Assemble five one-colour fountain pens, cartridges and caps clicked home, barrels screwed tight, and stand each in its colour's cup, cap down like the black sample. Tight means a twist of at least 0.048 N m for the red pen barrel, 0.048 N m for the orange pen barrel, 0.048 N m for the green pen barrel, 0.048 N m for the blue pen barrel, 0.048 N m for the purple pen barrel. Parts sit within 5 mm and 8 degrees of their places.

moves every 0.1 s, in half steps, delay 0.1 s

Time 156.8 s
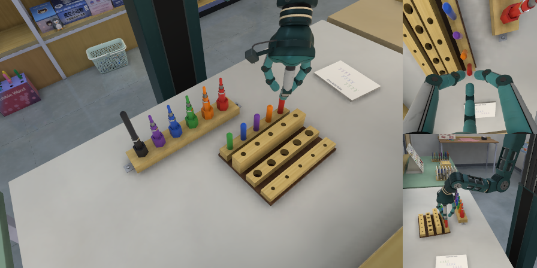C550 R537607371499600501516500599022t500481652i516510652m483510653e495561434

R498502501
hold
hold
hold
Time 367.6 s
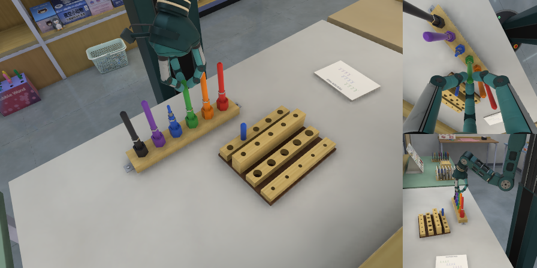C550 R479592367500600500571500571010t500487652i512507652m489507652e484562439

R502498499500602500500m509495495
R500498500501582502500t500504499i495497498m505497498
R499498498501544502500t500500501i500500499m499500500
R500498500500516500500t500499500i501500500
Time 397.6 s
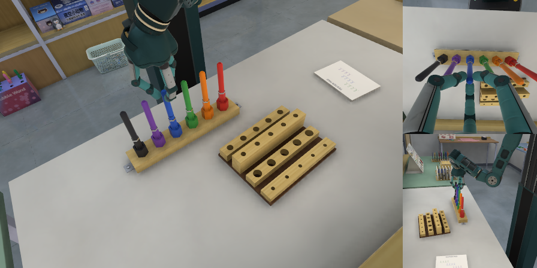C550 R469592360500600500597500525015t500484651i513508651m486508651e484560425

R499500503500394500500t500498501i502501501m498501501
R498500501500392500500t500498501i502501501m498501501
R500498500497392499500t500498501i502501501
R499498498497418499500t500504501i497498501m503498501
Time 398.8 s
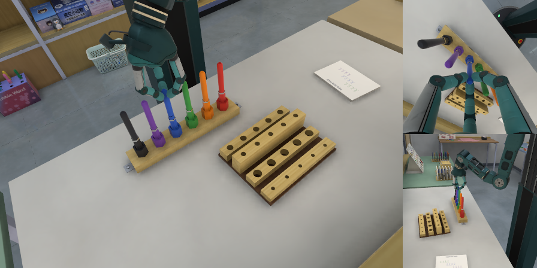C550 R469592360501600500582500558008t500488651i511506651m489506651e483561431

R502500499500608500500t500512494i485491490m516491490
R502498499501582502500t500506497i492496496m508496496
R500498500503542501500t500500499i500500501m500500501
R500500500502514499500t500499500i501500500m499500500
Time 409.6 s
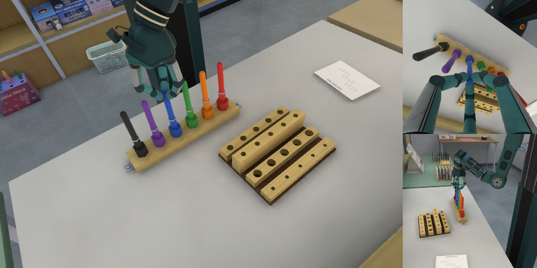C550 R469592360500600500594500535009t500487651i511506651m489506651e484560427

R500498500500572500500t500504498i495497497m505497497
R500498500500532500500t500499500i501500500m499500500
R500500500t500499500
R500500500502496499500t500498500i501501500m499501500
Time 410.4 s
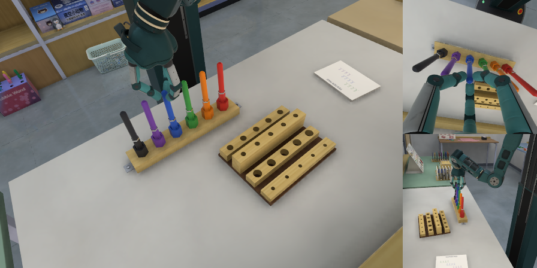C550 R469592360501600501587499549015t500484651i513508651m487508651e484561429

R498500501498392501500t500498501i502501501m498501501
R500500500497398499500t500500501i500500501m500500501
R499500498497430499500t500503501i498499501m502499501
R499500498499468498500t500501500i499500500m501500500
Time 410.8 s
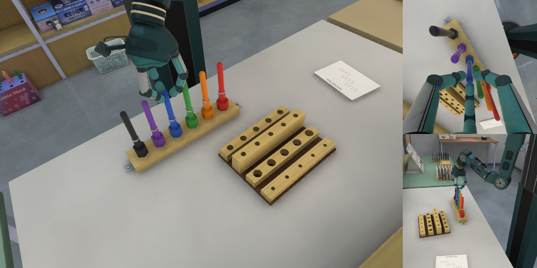C550 R469592360500600500537500593016t500484652i514508652m486508652e482562436

R500500500500490500500t500505498i493496497m507496497
R500500500500504500500t500501500i499499500m501499500
R501500502500540500500t500506497i493496496m508496496
R501500502500582500500t500511495i487492492m514492492
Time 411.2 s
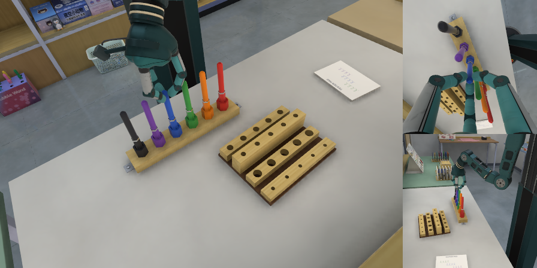C550 R469592360500600500543500590012t500486652i512507652m488507652e482562436

R500500500500602500500t500514493i483490489m518490489
R501498497500608500500
R501500497500608500500
R499500498501604502500t500510495i487492492m513492492
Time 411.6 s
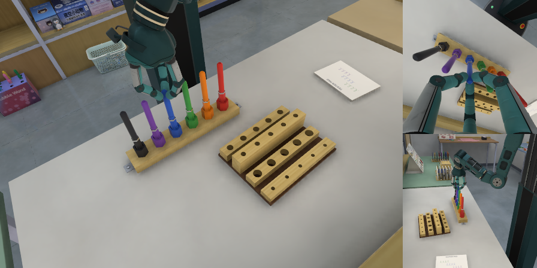C550 R469592360501600499594500535009t500487651i511506651m489506651e484560427

R500498500501570502500t500504498i495497497m505497497
R500498500500532500500t500499500i501500500m499500500
Rt500499500
R500500500t500498500i501501500m499501500
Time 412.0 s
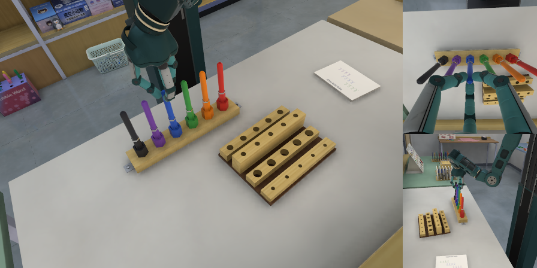C550 R469592360500600499600500502012t500486652i513507651m488507652e484559422

Rt500498500i502501500m498501500
hold
hold
R500500500502456499500t500498500i501501500m498501500
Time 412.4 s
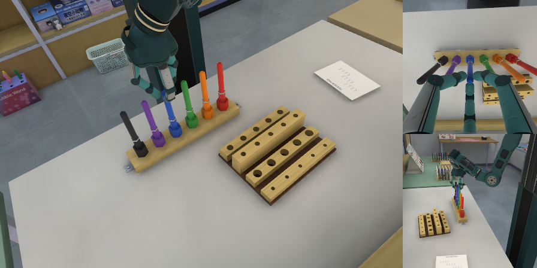C550 R469592360500600499600500502016t500484652i514508651m486508652e484559422

R501500502502412499500i502501501
R499500503500394500500t500498501m498501501
R499500503498392501500
R500500500498392501500
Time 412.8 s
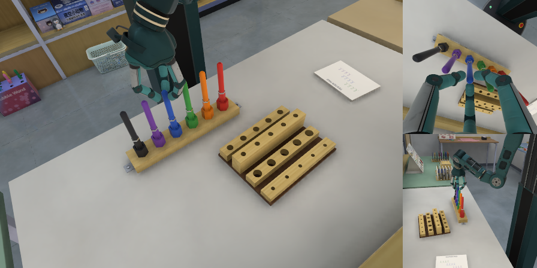C550 R469592360500600501575499567020t500481652i516509652m484509652e483561432

R500500500497400499500t500502500i498499500m502499500
R499500498497434499500t500505500i496498500m505497500
R499500498497472499500t500502499i499499499m502499499
R500500500500492500500t500506497i492496496m508495496
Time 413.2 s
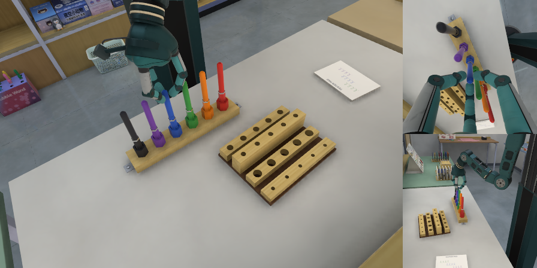C550 R469592360500600500533500594014t500485652i513508652m487508653e482562436

R501500502500506500500t500501499i498499499m502499499
R501500502500544500500t500506498i492495497m508495496
R501500502502584499500t500511495i486492492m514492492
R500500500500604500500t500514493i483490489m518490489
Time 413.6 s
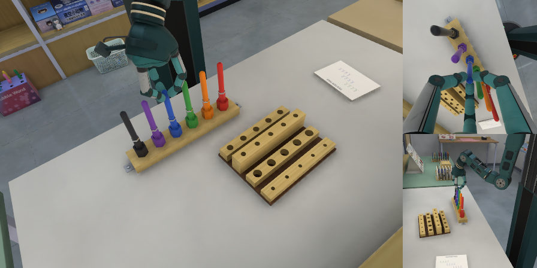C550 R469592360501600500560499580010t500487651i511507651m489506651e483562434

R499500498500608500500
R501498497500608500500i484491490
R501498497501600502500t500510495i488493493m513493493
R499498498501566502500t500503499i496498498m504497498
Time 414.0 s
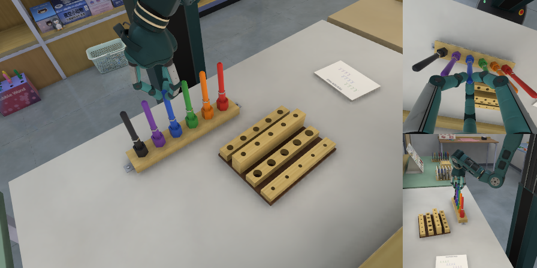C550 R469592360500600499599500515009t500487651i511506651m489506651e484560424

R500500500500528500500t500499500i501500500m499500500
R501500502502508499500t500499500
R501500502502494499500t500498500i501501500m499501500
R500500500500456500500i501501500m499501500
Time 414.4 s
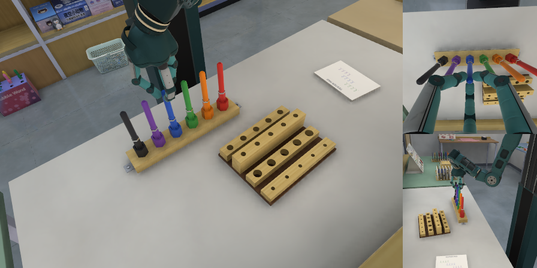C550 R469592360500600500600500504013t500485652i513507651m487507652e484559422

R500500500500416500500t500499499m499501499
R500500500500396500500
R498500501500392500500t500498500i502501500m498501500
R499500503498392501500t500498501m497502501
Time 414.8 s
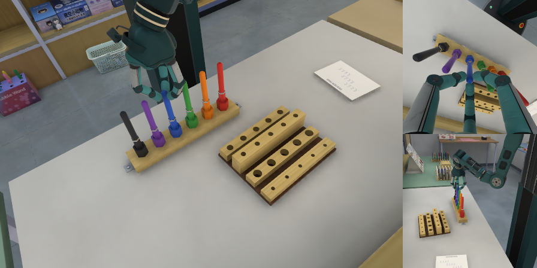C550 R469592360500600501574499567016t500484651i514508651m486508651e483561431

R500500500497400499500t500500501i499500501m500500501
R499498498497434499500t500502501i498499501m502499501
R499498498499472498500t500503501
Rt500501500m501499500
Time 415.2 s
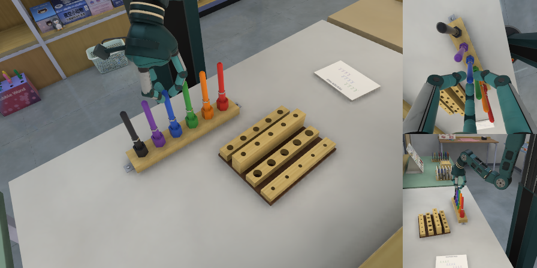C550 R469592360500600500533500594015t500484652i513508652m486508652e482562436

R500502500500506500500t500506497i492495496m507496496
R501502502500544500500t500502499i497498499m502499499
R501500502500584500500t500507497i491495495m509495495
R500500500500604500500t500512494i486492491m515491491
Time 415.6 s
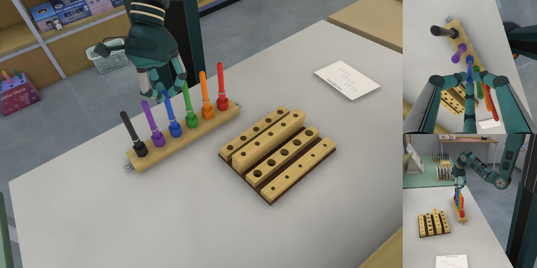C550 R469592360501600500560499580011t500486651i512507652m488507651e483562434

R501500497501608502500t500514493i483490489m518490489
R501500497501608502500
R501498497501602502500t500510496i488493493m513493493
R500498500500566500500t500503499i496498498m504497498
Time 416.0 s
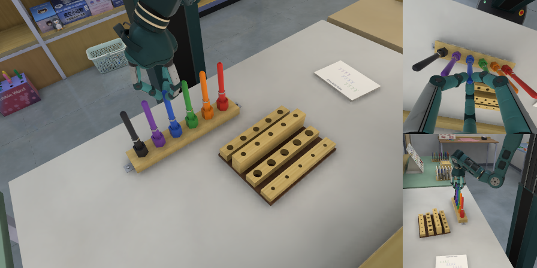C550 R469592360500600499599500515009t500487651i511506651m489507651e484560424

R500498500500528500500t500499500i501500500m499500500
Rt500499500i501501500m499501500
R500500500502494499500t500498499i501501499m499501499
R500500500502456499500t500498499i501501499m499501499
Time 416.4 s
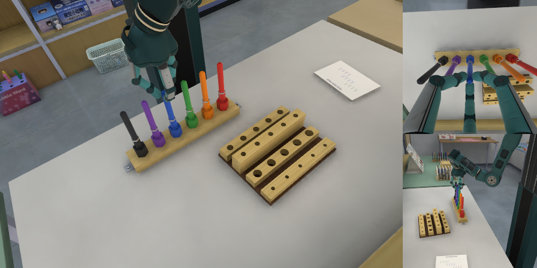C550 R469592360500600500600500504013t500485652i513507651m487508651e484559422

R500500500500416500500i501501500
R501500502500396500500t500499500
R499500503500394500500t500498501i502501501m498501501
R499500503498394501500t500498501i502501501
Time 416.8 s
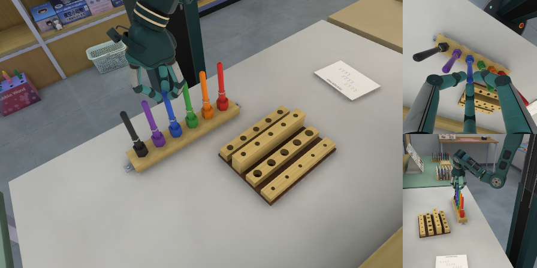C550 R469592360500600501575499566016t500483651i514508651m486508651e483561431

R500500500497400499500t500500501i500500501m499500501
R499500498497432499500t500503501i497498501m502499501
R499500498499470498500t500504501
R500500500500492500500t500503500m503498500
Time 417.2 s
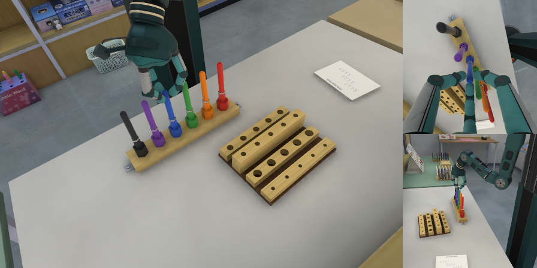C550 R469592360500600500533500594014t500485653i513507653m486508652e482562436

Rt500504498i494497497m505497498
Rt500507496i490494494m509495495
Rt500507496m509495495
hold
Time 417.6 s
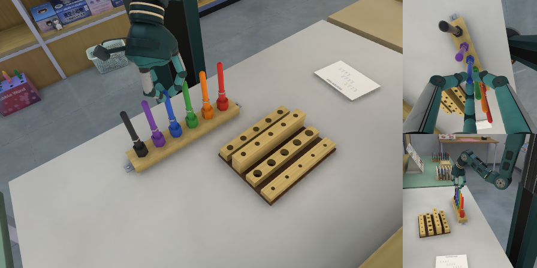C550 R469592360500600500533500595010t500487652i511506652m488507652e482562436

R500500500500516500500t500509496i488493494m512493494
R500500500500558500500t500510495i486492492m513492492
R500500500500592500500
R502500499500606500500i487493493m512493493
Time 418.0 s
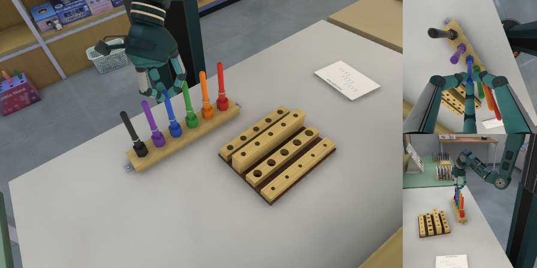C550 R469592360500600500565500576009t500487651i510506652m488507651e483562434

R502500499500608500500t500509496i488493493
R501500497500608500500
R499500498501592502500t500505497i493496496m507496496
R500500500503554501500t500501499i499499499m501499499
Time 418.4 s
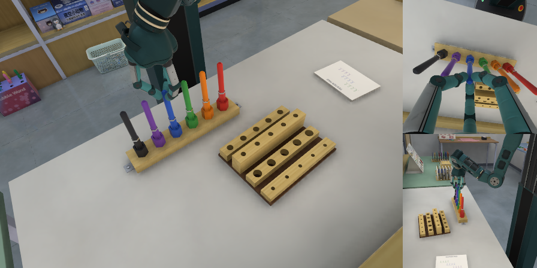C550 R469592360500600499599500511009t500487652i511506652m488507651e484560424

R502498499502520499500t500499500i501500500m499500500
Rt500499500i501501500m499501500
R500500500500484500500t500498500i501501500m499501500
R500500500500444500500t500498500i502501500m498501500
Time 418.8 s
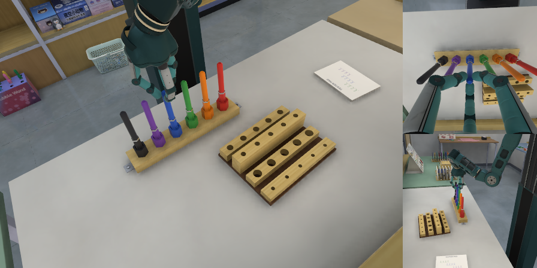C550 R469592360500600500600500507014t500485652i512507652m486508652e484559422

R501500502500408500500t500498500
R499500503500394500500t500498500i503502500
R499500503500392500500t500498500m499501500
R500500500499392498500i502501500
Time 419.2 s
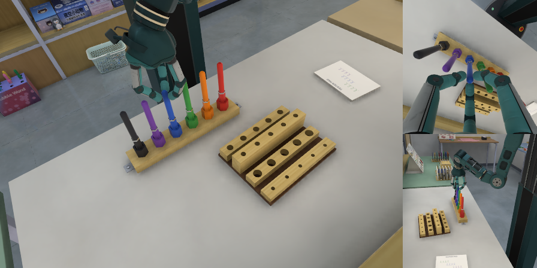C550 R469592360500600501570499571019t500482652i515509652m485509652e483561432

R499500498497408499500t500503501i497498501m503498501
R499500498497446499500
R500500500498480501500t500504500i496498500m504498500
R501500502500496500500t500504498i495497497m505497497
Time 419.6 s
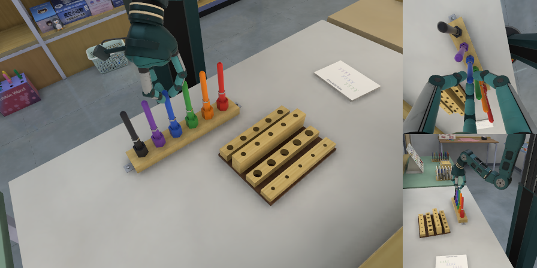C550 R469592360500600500533500594013t500485653i513507653m487508653e482562436

R501500502500516500500t500501500i499499500m501499500
R500500500500558500500t500501500i499500500
R500500500500592500500i497498499m502499499
R500500500500606500500t500505498i492496496m507496496
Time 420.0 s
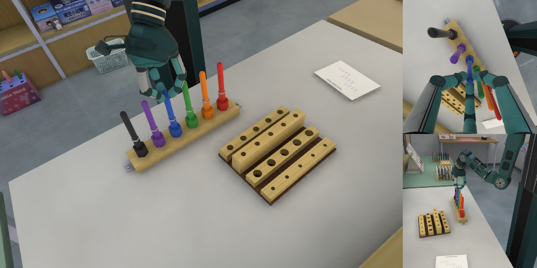C550 R469592360500600500565500576012t500486653i512507653m487507653e483562434

R502500499500608500500t500506497i492495495m508495495
R501500497500608500500t500504498i495497497m505497497
R499498498501592502500t500502499i497498499m503498499
R499498498501554502500t500500501i499500500m501500500
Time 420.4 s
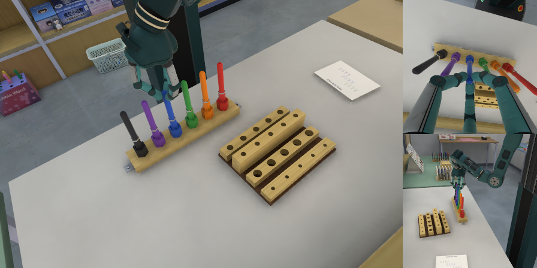C550 R469592360500600499599500511011t500486652i511507652m488507652e484560424

R500498500500520500500t500499500i501500500m499501500
Rt500498500i501501500m499501500
R500500500502484499500t500498500i502501500m498501500
R500500500502444499500t500497500i502501500m498501500
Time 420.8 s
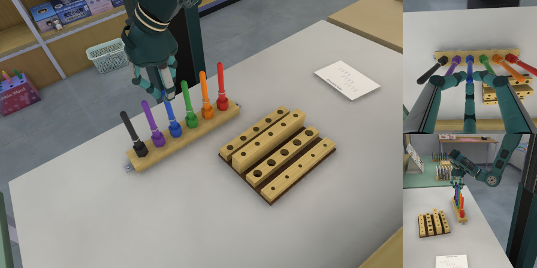C550 R469592360500600500600500507015t500484653i513507653m486508652e484559422

R500500500500408500500t500497500i504502500m497502500
R501500502500394500500
R501500502500394500500
R500500500497394499500
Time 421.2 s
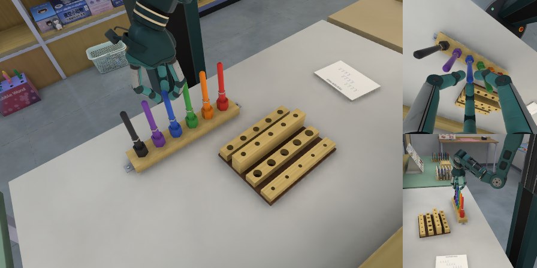C550 R469592360500600501571499571021t500481653i516509653m484509652e483561432

R500500500497408499500t500506500i495497500m504498500
R500500500497446499500
R499500498498478501500t500506500m504497500
Rt500506500i495497500m505497500
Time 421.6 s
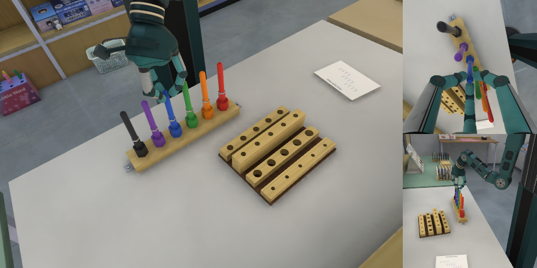C550 R469592360500600500533500594013t500486653i513507653m487508653e482562436

Rt500501499i499499499m505497500
Rt500506497i492496496m506496497
Rt500511493i485492490m513493491
Rt500513493i484491490m514492490
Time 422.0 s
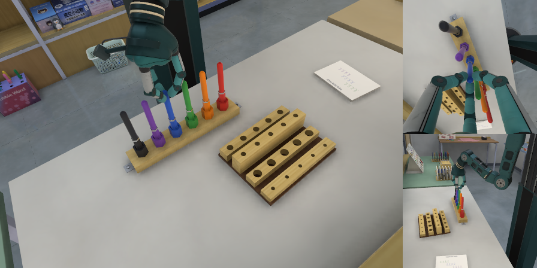C550 R469592360500600500533500594009t500488652i511507652m489507652e482562436

Rt500512494i486492492m513493492
R500500500502508499500t500511495
R501500502502544499500
R501500502500582500500
R500500500500602500500
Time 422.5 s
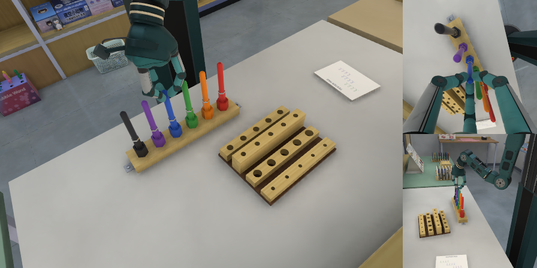C550 R469592360500600500552499585009t500488652i511507652m489507652e483562434

R499500498500608500500t500511494i485491491m514492492
R501500497500610500500t500513493i484490490m516491490
R502500499501602502500t500514492i482489488m517490489
R502498499501568502500t500514492i481489488m518490488
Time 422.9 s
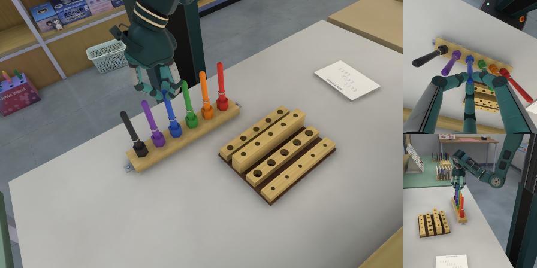C550 R469592360501600499597500524009t500489652i511507652m488507652e484560424

R502498499500530500500m519489487
hold
hold
hold
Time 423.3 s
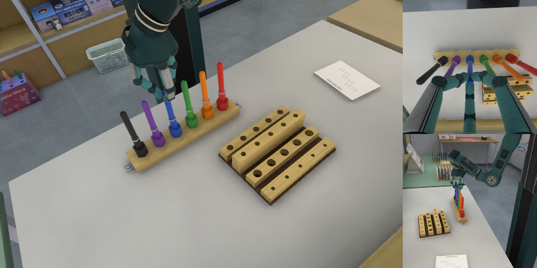C550 R469592360500600499600500502008t500489652i511506652m488507652e484559422

hold
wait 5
Rt500507497i490495495m510494495
Rt500499500i499500500m501500500
Ri501500500m499500500
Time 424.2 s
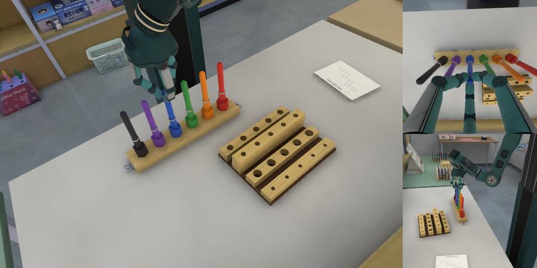C550 R469592360500600500600500503009t500488652i511506652m488507652e484559422

Rt500499500i501501500m499501500
Rt500499499i502501499m498501499
Rt500498499i502501499m498501499
Rt500495500i504502500m497502500
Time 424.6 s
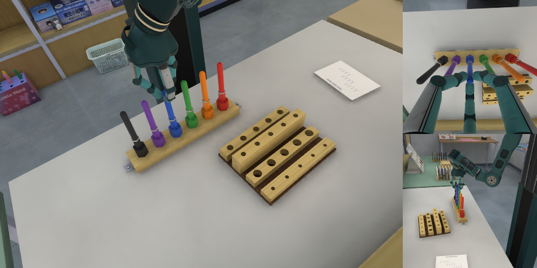C550 R469592360500600499600500502014t500486652i513508652m486508652e484559422

hold
hold
hold
hold
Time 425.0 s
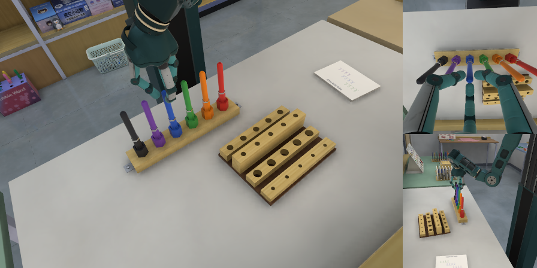C550 R469592360500600500600500502022t500481652i517510652m483510652e484559422

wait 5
R500500500500454500500
R500500500500416500500
R499496503500436500500
R499488503498476501500
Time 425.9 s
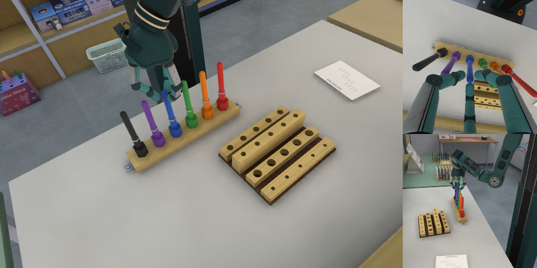C550 R469592360500600500591500540022t500481652i517510653m483510652e484560427

R499470498498494501500
R502452496t500497500i502501500m498501500
R508438486500498500500t500491500i507504500m493504500
R516436475500496500500t500489500i510506500m490506500
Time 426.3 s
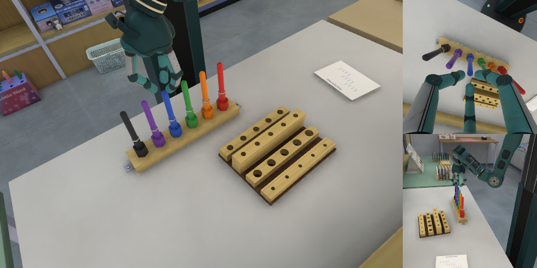C550 R470582359500600499590501543027t500478652i519511652m481511652e484559423

R527450459
R536470447502498499500
R540486438
R541494435
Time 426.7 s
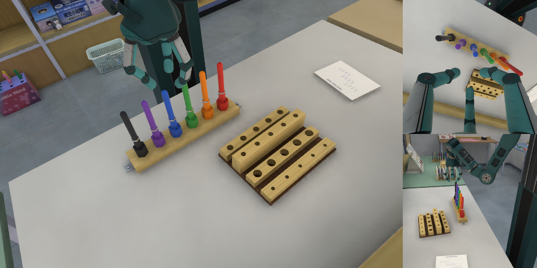C550 R476575349500600500589500545045t500470652i527515653m473515652e487555410

R537496444
R529496458
R517498477
hold
